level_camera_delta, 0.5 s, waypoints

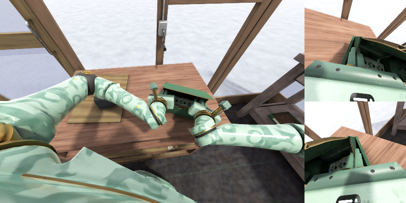R 244 396 291, 37 40 84, 86 19 -47, 3. L 65 392 357, 27 38 88, 96 -17 -22, 3. Base. Camera 501, 0 80 61, 100 0 0

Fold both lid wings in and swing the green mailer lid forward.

R496500500498498499587 L502500498500502501498 B500500500
